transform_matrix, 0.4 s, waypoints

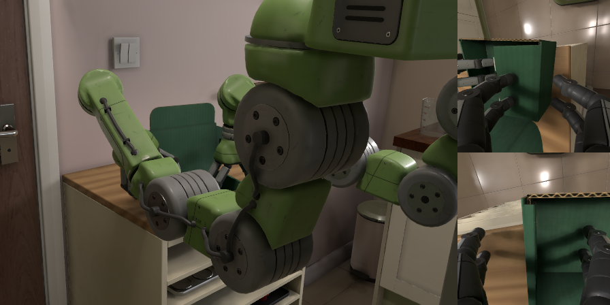R 582 -89 888, 1 -2 -100, -2 100 -2, 126, tips 19 -75 147, 18 74 146, -18 74 147, -18 -74 146. L 581 112 945, 1 -51 -86, -1 86 -51, 51, tips 18 33 147, 18 -34 147, -18 -34 147, -18 33 147. Base. Camera -285 562 1327, 77 -57 -29, -58 -81 5
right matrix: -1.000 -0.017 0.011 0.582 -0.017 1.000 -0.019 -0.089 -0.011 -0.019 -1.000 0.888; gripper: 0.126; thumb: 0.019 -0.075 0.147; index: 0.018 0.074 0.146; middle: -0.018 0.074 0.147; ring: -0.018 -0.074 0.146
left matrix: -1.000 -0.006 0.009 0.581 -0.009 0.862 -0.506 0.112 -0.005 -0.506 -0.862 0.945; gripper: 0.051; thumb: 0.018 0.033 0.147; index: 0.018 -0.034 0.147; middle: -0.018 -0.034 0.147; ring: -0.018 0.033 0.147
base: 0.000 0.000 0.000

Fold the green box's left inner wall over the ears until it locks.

right matrix: -1.000 -0.013 0.002 0.581 -0.013 0.997 -0.071 -0.090 -0.001 -0.071 -0.997 0.876; gripper: 0.118; thumb: 0.019 -0.074 0.147; index: 0.018 0.064 0.150; middle: -0.018 0.071 0.147
left matrix: -1.000 -0.009 0.010 0.582 -0.013 0.914 -0.405 0.104 -0.006 -0.405 -0.914 0.931; gripper: 0.013; thumb: 0.018 0.014 0.142; index: 0.018 -0.008 0.140; middle: -0.018 -0.008 0.140; ring: -0.018 0.008 0.140
